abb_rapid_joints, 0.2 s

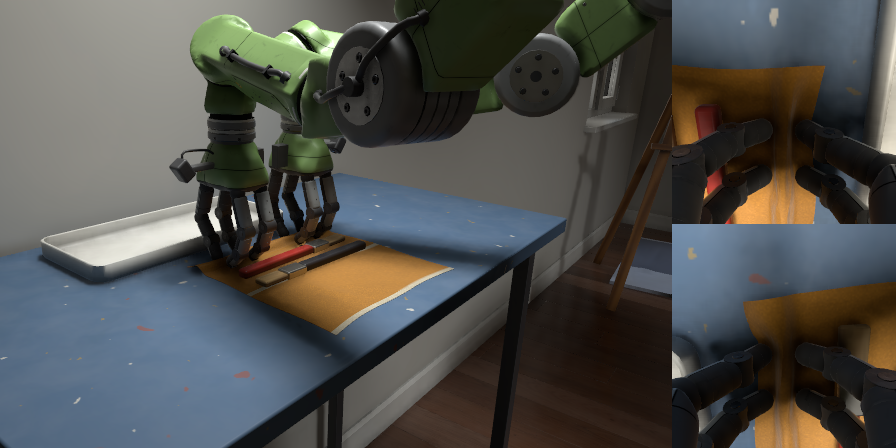R joints -11 -12 47 64 138 122 -19, 474 -124 875, 0 0 -100, -98 21 0, 15, tips 18 -15 147, 18 16 146, -18 16 146, -18 -16 146. L joints -25 10 25 64 137 123 -29, 499 1 875, 0 0 -100, 98 -21 -1, 15, tips 18 15 146, 18 -16 147, -18 -16 147, -18 17 146. Torso joints 812. Base. Camera 41 583 1148, 44 -84 -30, -88 -47 3
T_ROB_R: MoveAbsJ [-10.7,-11.6,46.8,63.6,137.7,122.4,-19.4], vmax, fine, tool0;
T_ROB_R: g_MoveTo 15.2;
T_ROB_R: Set_thumb [18.4,-15.3,146.5];
T_ROB_R: Set_index [18.4,15.9,146.4];
T_ROB_R: Set_middle [-18.4,15.8,146.5];
T_ROB_R: Set_ring [-18.4,-16.0,146.3];
T_ROB_L: MoveAbsJ [-25.1,10.0,25.3,63.5,137.4,122.9,-29.5], vmax, fine, tool0;
T_ROB_L: g_MoveTo 14.9;
T_ROB_L: Set_thumb [18.5,14.8,146.5];
T_ROB_L: Set_index [18.4,-16.1,146.6];
T_ROB_L: Set_middle [-18.4,-16.1,146.6];
T_ROB_L: Set_ring [-18.4,16.7,146.3];
Set_torso [811.7];
Set_base [0.0,0.0,0.0];

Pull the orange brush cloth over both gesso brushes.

T_ROB_R: MoveAbsJ [-10.9,-12.2,46.7,63.9,137.6,122.5,-19.3], vmax, fine, tool0;
T_ROB_R: g_MoveTo 6.7;
T_ROB_R: Set_thumb [18.4,-10.3,146.5];
T_ROB_R: Set_index [18.4,10.9,146.4];
T_ROB_R: Set_middle [-18.4,10.8,146.5];
T_ROB_R: Set_ring [-18.4,-12.0,146.3];
T_ROB_L: MoveAbsJ [-25.2,9.4,25.4,63.9,137.3,123.2,-29.5], vmax, fine, tool0;
T_ROB_L: g_MoveTo 6.4;
T_ROB_L: Set_thumb [18.4,9.9,146.5];
T_ROB_L: Set_index [18.4,-11.1,146.6];
T_ROB_L: Set_middle [-18.4,-11.1,146.6];
T_ROB_L: Set_ring [-18.4,13.4,146.3];
Set_base [-0.1,0.0,0.0];
